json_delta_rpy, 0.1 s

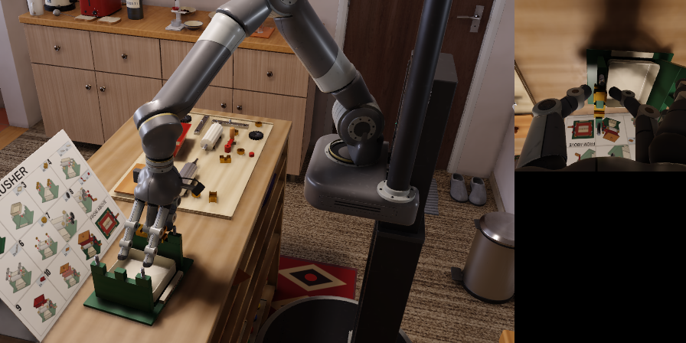R 461 362 111, 2 2 -100, 7 100 2, 30, tips 0 -28 176, 30 124 157, 0 26 178, -30 124 157. Base. Camera 37 1229 877, 19 -82 -53, -97 -25 4

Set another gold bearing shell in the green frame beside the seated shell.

{"arm": {"position": {"x": -1.1, "y": 0.0, "z": -0.6}, "rotation": {"roll": 0.0, "pitch": -3.9, "yaw": -0.1}}}
